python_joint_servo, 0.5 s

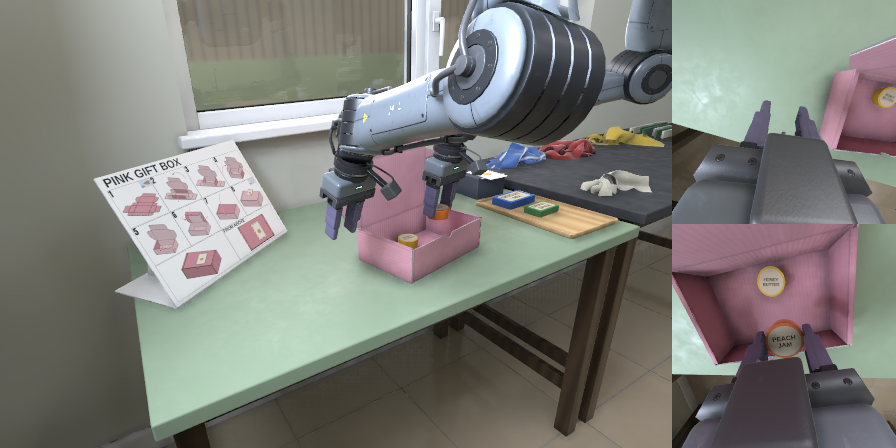R joints -1 13 -53 95 3 -78 49, 313 -18 123, 17 1 -98, 4 -100 0, 51. L joints -25 21 -9 111 -18 -64 38, 331 253 146, 31 1 -95, 2 -100 0, 38. Torso joints 656. Base. Camera -254 688 446, 75 -54 -37, -60 -80 -6
right.servo_j([-0.012, 0.227, -0.918, 1.664, 0.048, -1.367, 0.851])
right.gripper.move(0.051)
left.servo_j([-0.435, 0.360, -0.164, 1.941, -0.309, -1.117, 0.670])
left.gripper.move(0.038)
torso.move(0.656)
base.move(0.000, 0.000, 0.000)

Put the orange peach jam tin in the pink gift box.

right.servo_j([0.005, 0.197, -0.950, 1.580, 0.060, -1.314, 0.860])
right.gripper.move(0.048)
left.servo_j([-0.436, 0.359, -0.162, 1.941, -0.312, -1.116, 0.670])
